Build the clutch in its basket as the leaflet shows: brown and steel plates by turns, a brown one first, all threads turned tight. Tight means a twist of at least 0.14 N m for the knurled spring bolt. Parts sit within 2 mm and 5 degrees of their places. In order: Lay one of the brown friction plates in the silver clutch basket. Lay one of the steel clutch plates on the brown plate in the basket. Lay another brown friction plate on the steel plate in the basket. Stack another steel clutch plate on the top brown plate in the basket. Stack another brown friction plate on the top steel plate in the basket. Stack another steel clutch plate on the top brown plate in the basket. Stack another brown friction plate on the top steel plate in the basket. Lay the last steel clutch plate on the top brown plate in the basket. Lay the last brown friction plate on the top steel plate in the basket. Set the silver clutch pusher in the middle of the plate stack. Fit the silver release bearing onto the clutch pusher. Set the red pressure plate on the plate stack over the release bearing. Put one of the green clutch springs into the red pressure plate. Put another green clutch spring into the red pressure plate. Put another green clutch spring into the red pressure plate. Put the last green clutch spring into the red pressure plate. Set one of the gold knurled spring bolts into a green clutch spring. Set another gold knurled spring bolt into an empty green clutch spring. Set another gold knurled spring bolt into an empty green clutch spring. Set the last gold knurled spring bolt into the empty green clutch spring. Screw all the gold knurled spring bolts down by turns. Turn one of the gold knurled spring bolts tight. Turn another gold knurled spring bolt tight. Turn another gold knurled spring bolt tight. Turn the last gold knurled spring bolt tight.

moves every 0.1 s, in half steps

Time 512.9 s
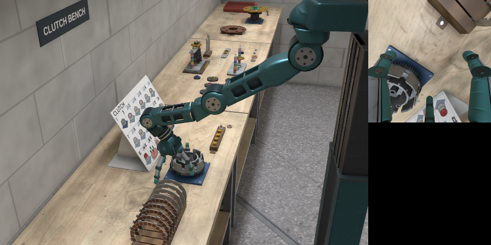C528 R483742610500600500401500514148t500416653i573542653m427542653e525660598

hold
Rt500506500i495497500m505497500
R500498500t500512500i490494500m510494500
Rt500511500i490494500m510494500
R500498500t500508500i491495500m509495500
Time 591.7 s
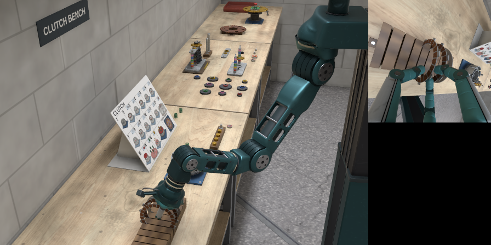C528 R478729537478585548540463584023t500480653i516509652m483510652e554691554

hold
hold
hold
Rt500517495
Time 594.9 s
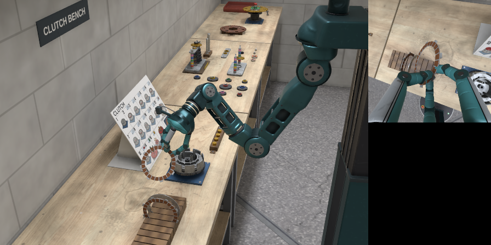C528 R483700582452587486544537582014t500498647i518511653m481511653e565701591

R542544594470508502500
R541546595470510502500
R542548594470512502500
R542550594472514503500
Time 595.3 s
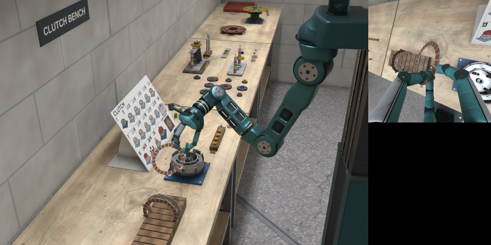C528 R491709601449581471548555569014t500498647i518511653m481511653e576704597

R542550594472516503500
R543548592472518506500
R543546592474518507500
R546546591476520508500
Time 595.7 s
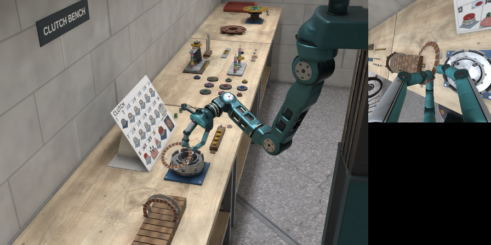C528 R500719620442572462552569550014t500498647i518511653m481511653e584705601

R548542588476520511500
R549538579478520512500
R543528563485516509500
R531520544490514508500
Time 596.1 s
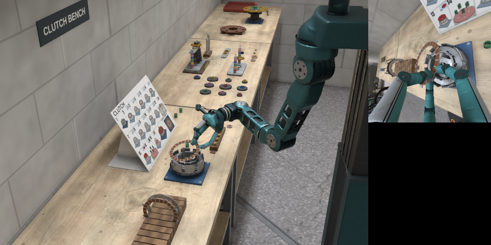C528 R509726636431561460552580532014t500498647i518511653m481511653e588705606

R516510522
hold
hold
hold
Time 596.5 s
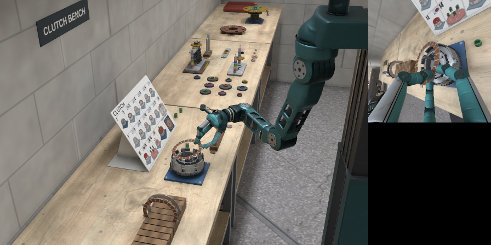C528 R511727639429558461551581528014t500498647i518511653m481511653e589705607

hold
hold
hold
R502512501498504503500
R503524499497508505500
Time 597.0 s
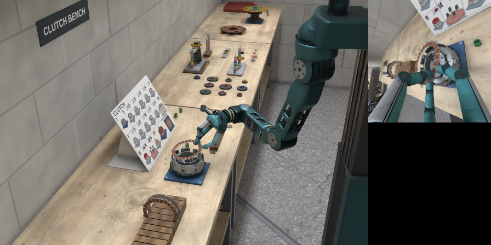C528 R511729639428557462551582527014t500498647i518511653m481511653e589705606

R503532499
R500530500
R500526500
R500518500
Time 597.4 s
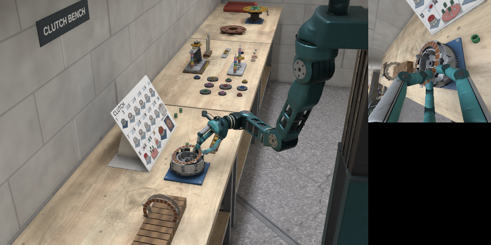C528 R511734639426556463550583525014t500498647i518511653m481511654e590705606

R500510500
hold
hold
hold
R500498500t500508495i498499499m503498499
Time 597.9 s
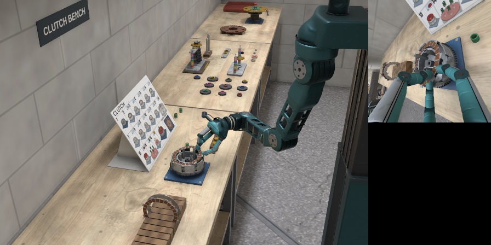C528 R511735639426557463550582526014t500498647i518511653m481511654e590705606

Rt500499500i499500500m501500500
R502496501i501500500m499501500
Rt500499500i502501500m498501500
R505498503502498494500t500499499i503501500m497501500
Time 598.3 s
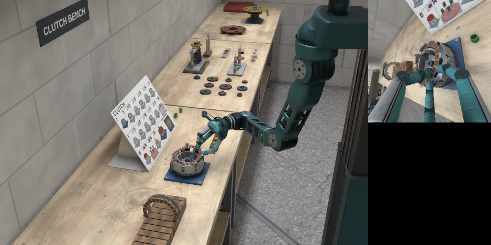C528 R512735639426557463550582526017t500495648i520511654m480512654e590705606

R507500504505498489500
R510500506510498480500
R511500505512498477500
R513500506515498474500
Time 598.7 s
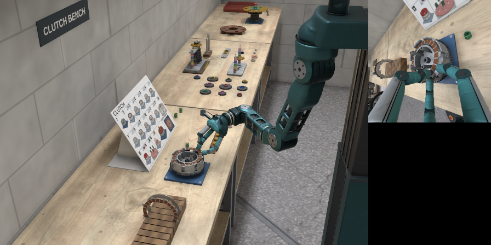C528 R514735640436569466561573532020t500495647i521512653m479512653e589705606

R511502505513496475500
R508508505510496480500m498501500
R504514505506498487500t500492503i498499500m501499500
R503522502504500493500t500489504i496498499m504498499
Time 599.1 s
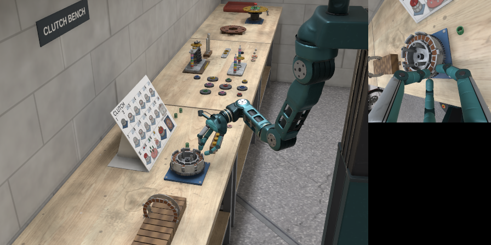C528 R516737642446578470569562538022t500490649i520512653m478512653e588705606

R503526499t500489504m505497499
R503520499
R502512501
Rt500498501
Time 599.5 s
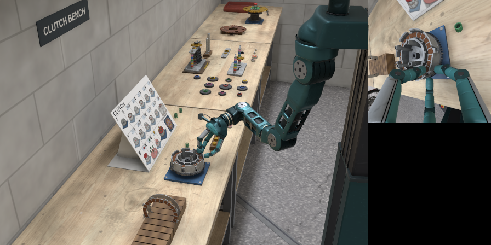C528 R516741642446579470569562538023t500482652i518510652m483510653e589705606

hold
hold
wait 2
R506476499
R507456493
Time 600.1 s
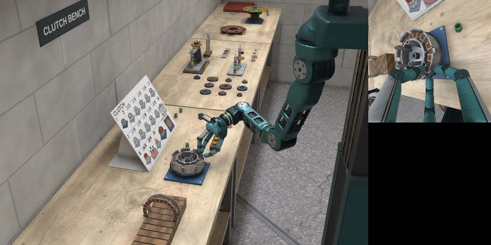C528 R517739642446579470569562538023t500481653i518510652m483510653e589705606

R500454460502504497500
R488468419503508495500
R475480394502510494500
R467488389500508496500
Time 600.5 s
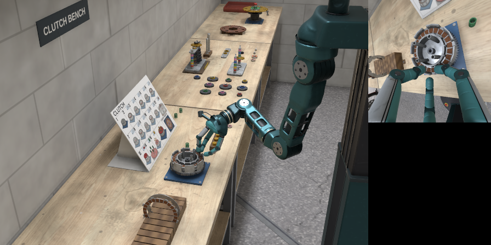C528 R516733631447581474572559536023t500481653i518510652m483510653e592708595

R463494391500508496500
R464496394500508496500
R464494394499508497500
R464492394500508500500
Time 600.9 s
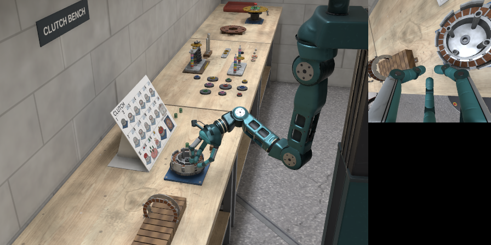C528 R507731606449583478577556532023t500481653i518510652m483510653e598710583

R465490392500506504500
R466488390498504506500
R466488390497504508500
R467488393499504509500
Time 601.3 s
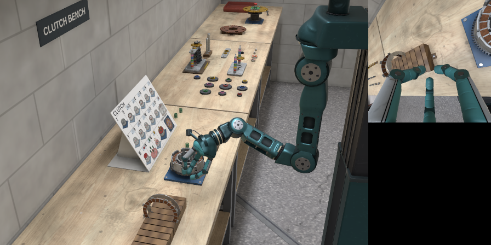C528 R500729584446582480576558529023t500481653i518510652m483510653e605710579

R467488393498500511500
R468490391497498512500
R469492392496498514500
R473494402496496514500
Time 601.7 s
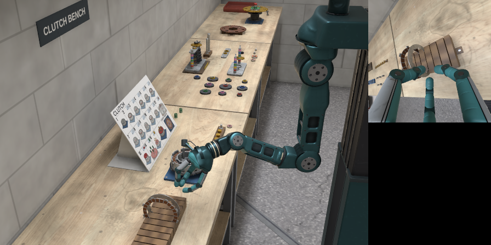C528 R494727565440578479572563528023t500481653i518510652m483510653e605710580

R479496422497496512500
R486496444497496508500
R495498471
hold
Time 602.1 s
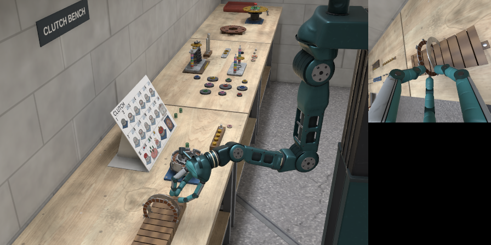C528 R490726549436573476567569528023t500481653i518510652m483510653e603710580

R500500500
hold
hold
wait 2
R489514502
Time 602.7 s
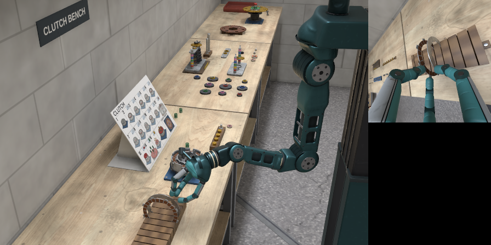C528 R490726549436573476567569528023t500481653i518510652m483510653e603710580

R480528506
R477530509
R482524510
R490516508502500501500
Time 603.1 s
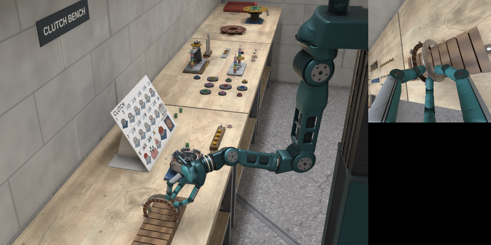C528 R486732551436573476567569528023t500481653i518510652m483510653e600710580

R496510507
hold
R499502502
hold
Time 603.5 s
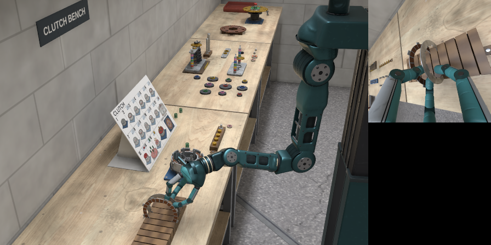C528 R486732552435573476567569529023t500481653i518510652m483510653e600710580

hold
Ri493496501
Ri485491492
Ri485491492
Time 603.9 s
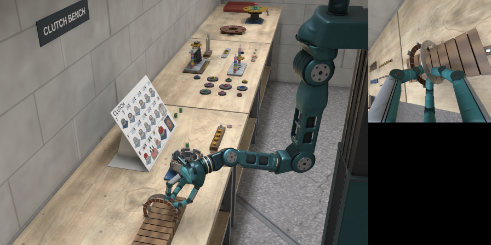C528 R486732552435573476567569529015t500481653i507504649m483510653e600710580

Ri486492491
Ri487492490
Ri487492490
Ri487493490
Rt500502499
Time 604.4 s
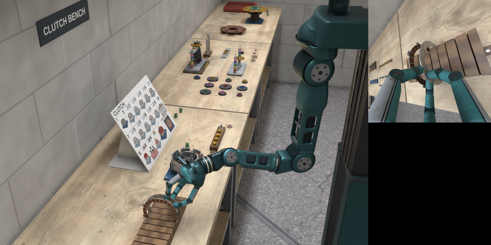C528 R486732552435573477567569529013t500480653i503502646m482510653e600710580

Rm501499500
Ri488493491m502499499
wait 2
R501490503
R501476503
R501454503
R501440503502500501500
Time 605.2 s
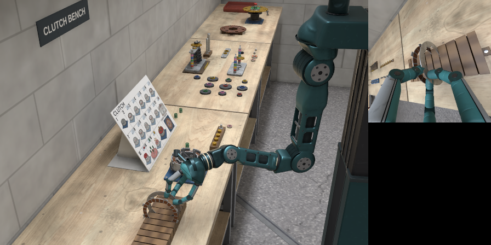C528 R486728552436573477567569529013t500480653i503502646m482510653e599710580

R509446515514498500500
R517464530527494498500
R523480541535492497500
R524490548537494498500
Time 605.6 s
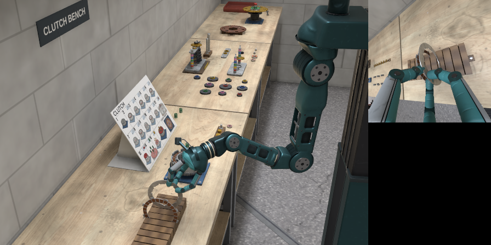C528 R489720558437576486566562541013t500480653i502501646m482510653e598710580

R520494553540494497500
R519496555540494497500
R517494559540494500500
R519494560539494499500
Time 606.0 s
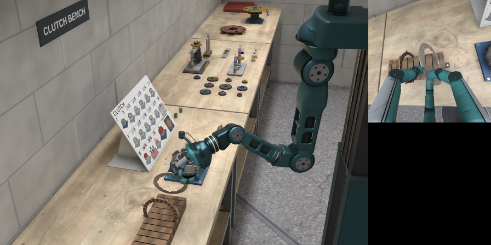C528 R493719569438578505565547560013t500480653i502501646m482510653e600710580

R519492562540494497500
R518492564540494497500
R518492564540494497500
R519490567540494497500
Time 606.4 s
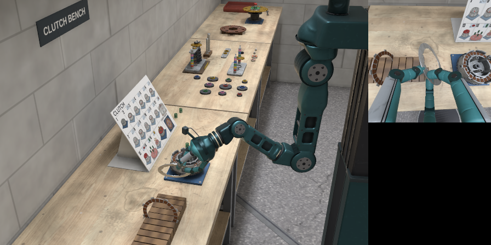C528 R496717583438575524562528573013t500480653i502501646m482510653e601710580

R518490568538494496500
R518492568538494496500
R518492568539494494500
R518494571541494495500
